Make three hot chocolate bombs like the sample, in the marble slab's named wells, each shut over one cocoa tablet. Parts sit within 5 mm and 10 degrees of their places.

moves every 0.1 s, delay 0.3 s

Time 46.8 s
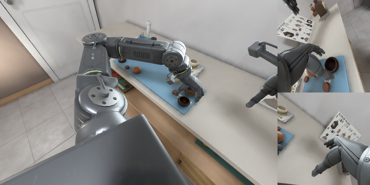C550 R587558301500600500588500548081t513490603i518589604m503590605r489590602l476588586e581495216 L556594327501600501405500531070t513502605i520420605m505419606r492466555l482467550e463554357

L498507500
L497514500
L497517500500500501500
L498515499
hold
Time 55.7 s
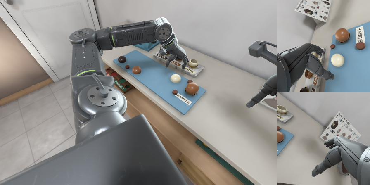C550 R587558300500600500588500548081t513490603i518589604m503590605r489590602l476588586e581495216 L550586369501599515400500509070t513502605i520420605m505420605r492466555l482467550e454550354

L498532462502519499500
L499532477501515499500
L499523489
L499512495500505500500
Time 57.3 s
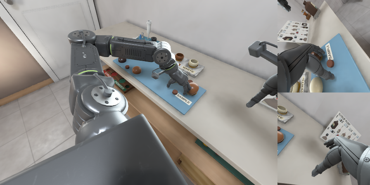C550 R587558300500600500588500548081t513490603i518589604m503590605r489590602l476588586e581495216 L550599344509598518412499548069t513502605i520420605m505420605r492466555l482467550e453550354

Lt500498500i500505500m500504500
Lt500498500
Lt500498500
hold
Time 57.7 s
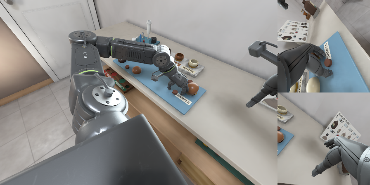C550 R587558300500600500588500548081t513490603i518589604m503590605r489590602l476588586e581495216 L550603344510598518412500548047t513491605i520431605m505431605r492466555l482467550e453551354

Li500501500m500501500
Lt500497500i500502500m500503500r500500498l500500498
Lt500496500i500506500m500505500r499500500l500500499
Lt500491500i500511500m500510500r500500501l500500501
Lt500488500i500505500m500510500r500500501l500500501
Lt500495500i500506500m500505500
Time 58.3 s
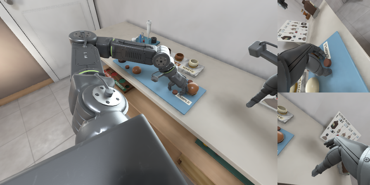C550 R587558300500600500588500548081t513490603i518589604m503590605r489590602l476588586e581495216 L550603344510598518412500548040t513488605i520435605m505435605r492466554l482467549e453551354

Lt500495500m500503500
Lt500496498i500504499m500502499
Lt500495498i500503499r500500498l500500498
Lt500495498i500504499m500503499
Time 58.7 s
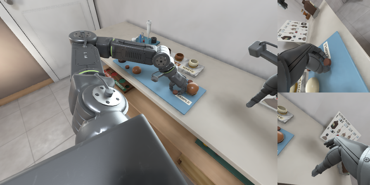C550 R587558300500600500588500548081t513490603i518589604m503590605r489590602l476588586e581495216 L550603344510598518412500548022t513479605i520444606m505444605r492466555l482467550e453551354

L499495499r500500497
L499488499t501496500l501499498
L500476499500498500500i499504499
L500464500500495500500r500499499
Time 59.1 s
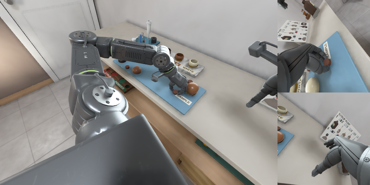C550 R587558300500600500588500548081t513490603i518589604m503590605r489590602l476588586e581495216 L550603344510598518412500548019t512477604i520445605m505446604r492466554l482467548e453551354

L505456506500491500500
L512453516500487500500
L521459528500484500500
L529470539500483500500e531507512
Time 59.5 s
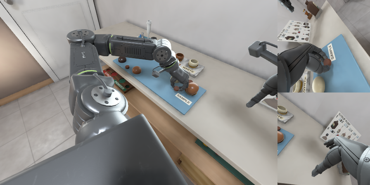C550 R587558300500600500588500548081t513490603i518589604m503590605r489590602l476588586e581495216 L550595345509598518411500545018t513477605i520445605m505447604r492466552l482466547e453550354

L534482546500483500500e536508512
L536491550500483500500e539506511
L537496551501482500500e542507509
L538498551501482499500e544507507
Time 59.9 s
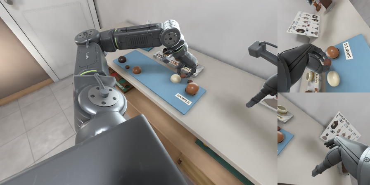C550 R587558301500600500588500548081t513490603i518589604m503590605r489590602l476588586e581495216 L557583355505598519404500528018t513477605i520445605m505447604r492466552l483466547e459551356

L538499551502482499500
L538499552502483499500
L536501551501483500500
L535502549501483500500
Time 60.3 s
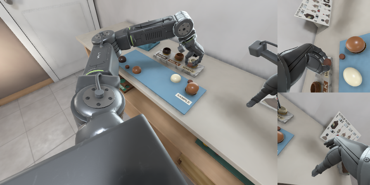C550 R587558300500600500588500548081t513490603i518589604m503590605r489590602l476588586e581495216 L569581373501598518400500508018t513477605i520445605m505447604r492466552l483466547e472553359

L531505542502485500500
L524508533502489500500
L516509522502493500500
L508506512
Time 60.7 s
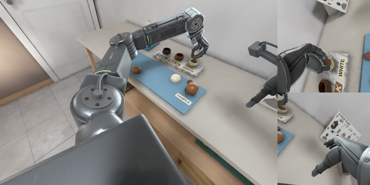C550 R587558300500600500588500548081t513490603i518589604m503590605r489590602l476588586e581495216 L581581390498598518401500488018t513477605i520445605m505447604r492466552l483466547e488555360

L503502505502498499500
hold
hold
hold
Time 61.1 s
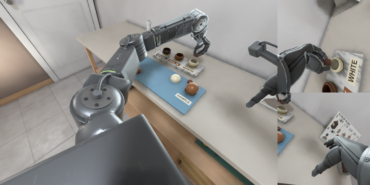C550 R587558300500600500588500548081t513490603i518589604m503590605r489590602l476588586e581495216 L587584398496598519402500480018t513477605i520445605m505447604r492466552l483466547e498555358

L500508498
L500515497
L500520498
L500518498
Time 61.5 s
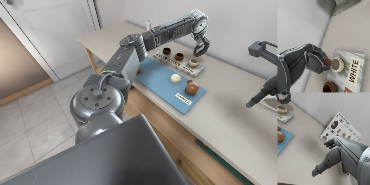C550 R587558300500600500588500548081t513490603i518589604m503590605r489590602l476588586e581495216 L587584398496598520402500480018t513477605i520445605m505447604r492466552l483466547e498556358

L500515499
L499511498t502495499r500500499l500500499
hold
hold
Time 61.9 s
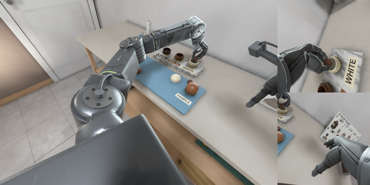C550 R587558300500600500588500548081t513490603i518589604m503590605r489590602l476588586e581495216 L587591398496598520402500480018t513477605i520445605m505447604r492466552l483466547e498558358

L500500499
hold
hold
hold
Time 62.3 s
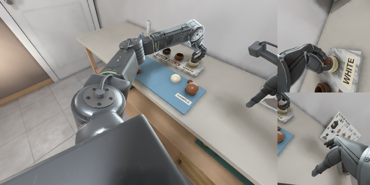C550 R587558300500600500588500548081t513490603i518589604m503590605r489590602l476588586e581495216 L587593398496598520402500480018t514477605i520445605m505447604r492466551l482466546e497559358

L499499498t500497500i500502500
L499500498t499500500i500501500m500501500
Lt500501500i500499500m500499500
Lt500502500i500498500m500498500
Lt501502500i500497500m500497500
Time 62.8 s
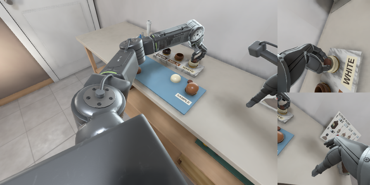C550 R587558300500600500588500548081t513490603i518589604m503590605r489590602l476588586e581495216 L587593398496598520402500480019t514477605i520445605m505447604r492466551l482466546e497559358

L500498499t500503500i500497500m500496500
L500493499t500507500i500492500m500491501r500500502l500500501
L499486498t499508500i500492500m500490501r500500503
L497476493499500500500l500500501
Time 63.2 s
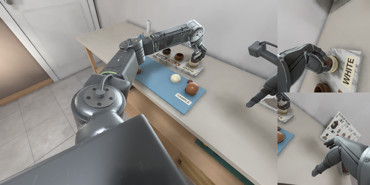C550 R587558300500600500588500548081t513490603i518589604m503590605r489590602l476588586e581495216 L587593398496598520402500480023t513480605i520443606m505446604r492466551l482466546e497559358

L494469485498500500500l500500501
L488470470496500499500t500501500r500500502l500500501
L483476457494500499500m500499500l500500501e476492504
L479486447493500499500l500500501e471493504
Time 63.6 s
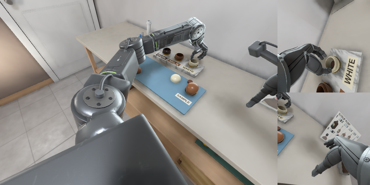C550 R587558300500600500588500548081t513490603i518589604m503590605r489590602l476588586e581495216 L587590397496598519402500480039t513487605i520435606m505436605r492466553l482466547e497558358

L477495442492500499500l500501502
L477506441492501499500
L478516444492501499500
L482530455492501499500
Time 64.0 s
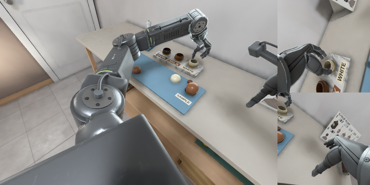C550 R587558300500600500588500548081t513490603i518589604m503590605r489590602l476588586e581495216 L582582385498599514402501480041t513488605i520434606m505434605r492466555l482466548e490555360

L487540468492500499500
L493542482493500500500
L497536492495500500500
L499523497
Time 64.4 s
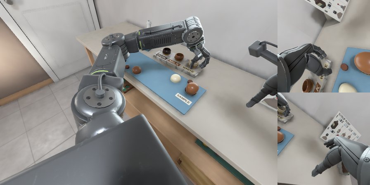C550 R587558300500600500588500548081t513490603i518589604m503590605r489590602l476588586e581495216 L576586367499600507402501480041t513488605i520434606m505434605r492466555l482467550e479556360

L499511498
hold
hold
hold
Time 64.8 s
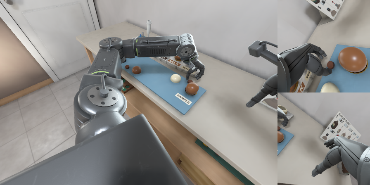C550 R587558300500600500588500548081t513490603i518589604m503590605r489590602l476588586e581495216 L574598363500600500402500480041t513488605i520434606m505434605r492466555l482467550e476559359

hold
L499504499
L499509499
L499511499
L499510499
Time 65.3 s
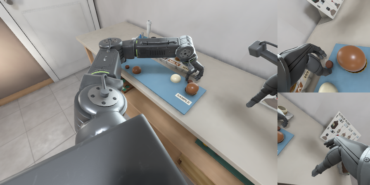C550 R587558300500600500588500548081t513490603i518589604m503590605r489590602l476588586e581495216 L574599362500600500402500480041t513488605i520434606m505434605r492466555l482467550e476559359

hold
hold
L500500499
hold
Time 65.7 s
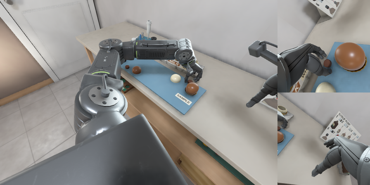C550 R587558300500600500588500548081t513490603i518589604m503590605r489590602l476588586e581495216 L574603362500600500402500480041t513488605i520434606m505434605r492466555l482467550e476560359

hold
Lt500494500i500506500m500506500
Lt500488500i500512500m500512500
Lt500496499i499503499m500502499
Lt500494499i499504499m500503499r500500498l500500499
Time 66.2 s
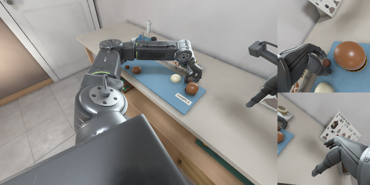C550 R587558300500600500588500548081t513490603i518589604m503590605r489590602l476588586e581495216 L574604363500600500402500480041t513488605i520434606m505434605r492466555l482467550e476561359

Lt500495500i500503500m500504500r499500500l501500500
Lt500496499i500503500m500503500
Lt500497499i500502500m500502500r500500499l500500499
Lt499500500r500500501l500500501
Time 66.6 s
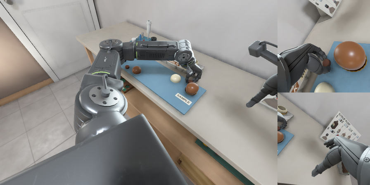C550 R587558300500600500588500548081t513490603i518589604m503590605r489590602l476588586e581495216 L574604363500600500402500480025t513480604i520442605m505441605r492466554l482467549e476561359

Lt500496499i500503499m500502499r501500500l500500499
Lr500500499
L499495499i500502500r500500497l500500498
L499487499
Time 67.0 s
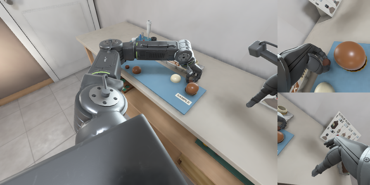C550 R587558300500600500588500548081t513490603i518589604m503590605r489590602l476588586e581495216 L574604363500600500402500480021t512477604i520444605m505444605r492466555l482467549e476561359

L499476499500499500500l500499498
L500464499500496500500t501497500r500499499
L499456506500492500500
L498453518500489500500
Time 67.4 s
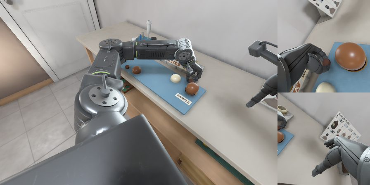C550 R587558300500600500588500548081t513490603i518589604m503590605r489590602l476588586e581495216 L574601363500600500402500480019t513476604i520444605m505444604r492466552l482467548e476560359

L497458534500486500500
L496469547500485500500e506491501
L496481556501485500500e508493501
L495491560501485500500t500496499i499503499m500502500r500500499e510495501
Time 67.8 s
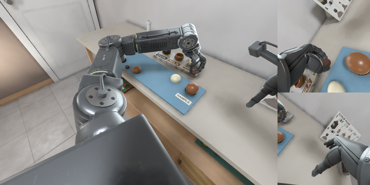C550 R587558300500600500588500548081t513490603i518589604m503590605r489590602l476588586e581495216 L573587366500600500404500471019t513476604i520444606m505444604r492465551l482466546e477557360

L495496562501485500500
L495499562501485500500
L495500561501485500500
L495502559501485500500
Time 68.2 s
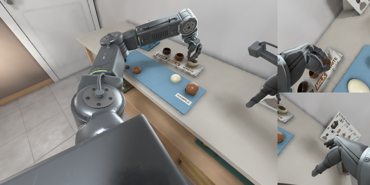C550 R587558300500600500588500548081t513490603i518589604m503590605r489590602l476588586e581495216 L572581385500600499411500455019t513476604i520445605m505445605r492465551l482466546e479555360

L495505551501487500500
L496508540501490500500
L497509527502493500500
hold
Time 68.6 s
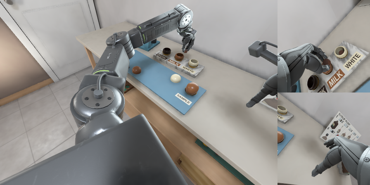C550 R587558300500600500588500548081t513490603i518589604m503590605r489590602l476588586e581495216 L570581406500600499420499440019t513476604i520445605m505445605r492465551l482466546e485554360

hold
hold
hold
L500507499
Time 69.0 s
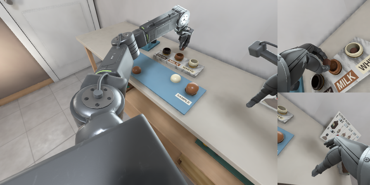C550 R587558300500600500588500548081t513490603i518589604m503590605r489590602l476588586e581495216 L569584415500600500425500434019t513476604i520445605m505445605r492465551l482466546e490555360

L500514499
L499519499
L499518499
L499515498
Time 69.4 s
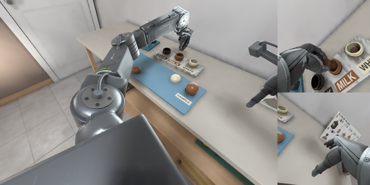C550 R587558300500600500588500548081t513490603i518589604m503590605r489590602l476588586e581495216 L570586415500600500425500434019t513476604i520445605m505445605r492465551l482466546e490555360

L499511498
hold
hold
hold
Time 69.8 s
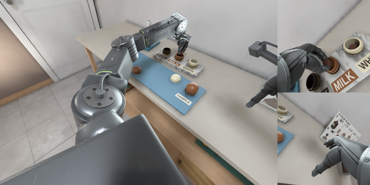C550 R587558300500600500588500548081t513490603i518589604m503590605r489590602l476588586e581495216 L569592415500600500425500434019t513476604i520445605m505445605r492465551l482466546e490558359

hold
L500500499t500498500i500501500m500501500
Lt499500500i500501500m500501500
Lt500501500i500499500m500499500
Lt500502500i500498500m500498500
Lt500502500i500497500m500497500
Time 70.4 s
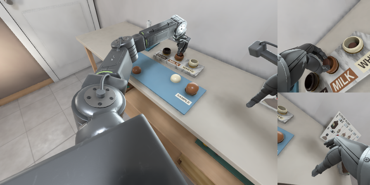C550 R587558300500600500588500548081t513490603i518589604m503590605r489590602l476588586e581495216 L569593415500600500425500434019t513477605i520445605m505445605r492465551l482466546e489558359

L499498498t500503500i500497500m500496500
L499492498t500508500i500492500m500491500r500500502l500500501
L498485498t500508500i500492500
L492475497r500500503
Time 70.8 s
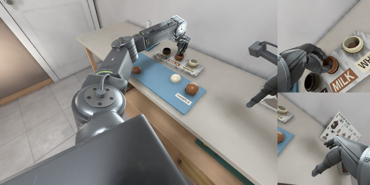C550 R587558300500600500588500548081t513490603i518589604m503590605r489590602l476588586e581495216 L569593415500600500425500434024t512479605i520442605m505443605r492465551l482466546e489558359

L482469495500499500500l500500501
L465471491500498500500l500500501e466487502
L450477487500497500500r500501502l501501503
L439486485500497500500
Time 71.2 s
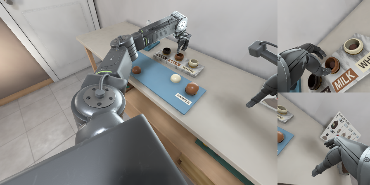C550 R587558300500600500588500548081t513490603i518589604m503590605r489590602l476588586e581495216 L568588415500600500425500434039t512487605i520434605m505434605r492465553l482466547e489557359

L435493484499497500500l500500501
L434497484499497500500
L434499484499496500500
L434499484l500501500
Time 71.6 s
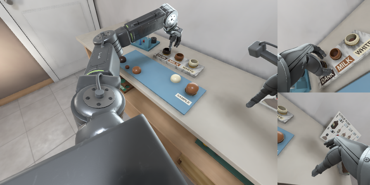C550 R587558300500600500588500548081t513490603i518589604m503590605r489590602l476588586e581495216 L552581411500600501427501432040t512487605i520434605m505434605r492466555l482467550e474553359

L433499484499497501500
L433499484499497501500
L433500484499496500500e448483463
L433500484499496500500
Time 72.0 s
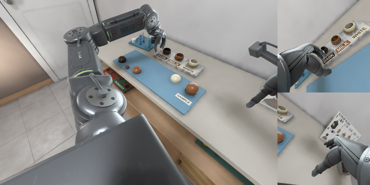C550 R587558300500600500588500548081t513490603i518589604m503590605r489590602l476588586e581495216 L530581406501600501430501429040t512487605i520434605m505434605r492466555l482467550e452548353

L433502484499496500500
L435507484
L438515485500497500500
L449528488500496500500
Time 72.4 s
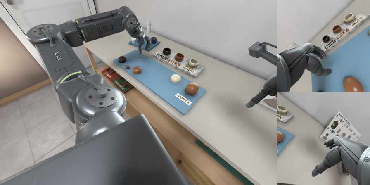C550 R587558300500600500588500548081t513490603i518589604m503590605r489590602l476588586e581495216 L508581401501600501433501426040t512487605i520434605m505434605r492466555l482468550e434542341

L463539491e484503478
L479542494499497501500
L491537496
L497523498
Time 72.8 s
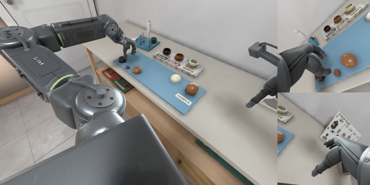C550 R587558300500600500588500548081t513490603i518589604m503590605r489590602l476588586e582495216 L489588397501600501436501423040t512487605i520434605m505434605r492466555l482468550e422539327

L499511498
hold
hold
hold
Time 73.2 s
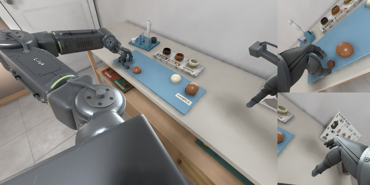C550 R587558300500600500588500548081t513490603i518589604m503590605r489590602l476588586e581495216 L485599396500600500437500422040t512487605i520434605m505434605r492466555l482468550e420540325

L501503498
L502506497
L502509497
L501508497
L501507498
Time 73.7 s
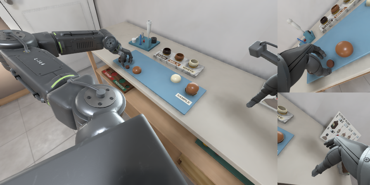C550 R587558300500600500588500548081t513490603i518589604m503590605r489590602l476588586e581495216 L485600396500600500437500422040t512487605i520434605m505434605r492466555l482468550e420540325

L500505498
hold
hold
hold
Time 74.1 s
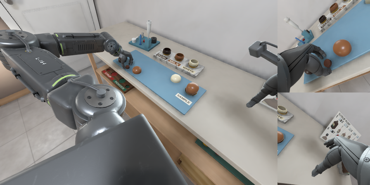C550 R587558300500600500588500548081t513490603i518589604m503590605r489590602l476588586e581495216 L485603395500600500437500422040t512487605i520434605m505434605r492466555l482468550e420540326

L500499499
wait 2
Lt500494500i500506500m500505500
Lt500488500i500511500m500511500
Lt501496500i500501500m500501500
Lt501495499i500502499m500502499r500500498l501499499
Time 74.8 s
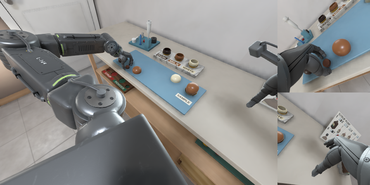C550 R587558300500600500588500548081t513490603i518589604m503590605r489590602l476588586e581495216 L486604395500600500437500422040t512487605i520434605m505434605r492466555l482468550e420540326

Lt500497500i500505500m500504500r499500500l501500500
Lt500497500i500503500m500502500
Lt500497500i500502500m500502500r500499499l500500499
Li500503500m500503500r500500501l500500501
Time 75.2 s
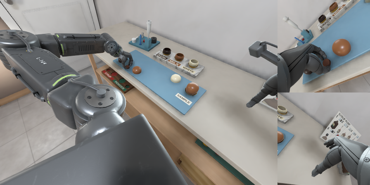C550 R587558300500600500588500548081t513490603i518589604m503590605r489590602l476588586e581495216 L486604395500600500437500422026t513479604i520440605m505440605r492466555l482467549e420540326

Lt500497499m500502499r501500500l500499500
Lt500497499i500503499r500500499l500500499
L500495499t500495499i499503499m500501500r500500497
L499487499l500500498
L500475499m500502500r500500498
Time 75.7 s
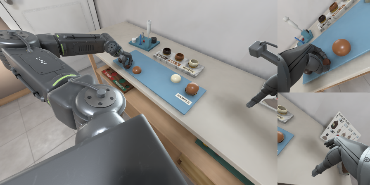C550 R587558300500600500588500548081t513490603i518589604m503590605r489590602l476588586e581495216 L486604395500600500437500422020t513477604i520444606m505444605r492466555l482467550e420540326

L500463499t501496499r500499498l500499498
L507455503e501498501
L518453509e509500513
L532459517e519503527
